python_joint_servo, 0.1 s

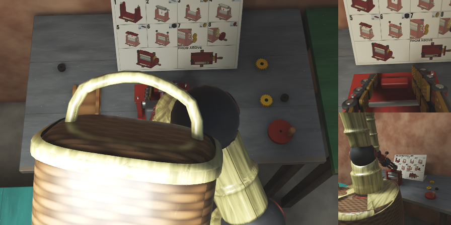R joints -18 -13 51 128 -141 39 -11, 483 34 175, 75 -17 -64, -22 -98 1, 62. Torso joints 246. Base. Camera -95 162 1414, 37 -10 -92, -25 -97 0
arm.servo_j([-0.316, -0.220, 0.891, 2.238, -2.465, 0.680, -0.199])
arm.gripper.move(0.062)
torso.move(0.246)
base.move(0.000, 0.000, 0.000)

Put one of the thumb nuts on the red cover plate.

arm.servo_j([-0.326, -0.234, 0.832, 2.267, -2.407, 0.649, -0.263])
arm.gripper.move(0.042)
